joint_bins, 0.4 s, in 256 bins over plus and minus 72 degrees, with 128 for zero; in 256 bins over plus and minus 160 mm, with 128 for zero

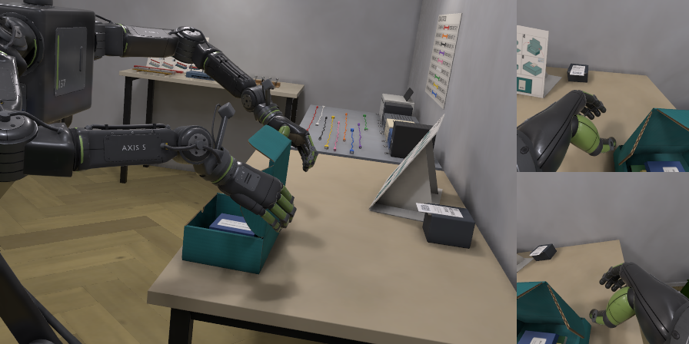R joints 52 55 -59 98 55 -38 77, 590 -195 932, 20 68 -70, 95 -30 -2, 51, tips 15 14 125, 21 80 125, 4 80 126, -12 80 122, -28 82 109. L joints 92 52 -114 88 83 -12 69, 615 189 937, 12 -69 -71, -98 -18 0, 51, tips 15 -14 125, 21 -80 125, 4 -80 125, -13 -80 122, -28 -82 109. Torso joints 418. Base. Camera 659 -1290 1293, -9 96 -26, 99 12 11

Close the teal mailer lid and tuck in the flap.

128 128 128 128 128 128 128 135 128 128 128 128 128 128 128 128 128 128 128 128 128 128 128 128 127 128 127 129 128 127 135 128 128 128 128 128 128 128 128 128 128 128 128 128 128 128 128 128 128 128
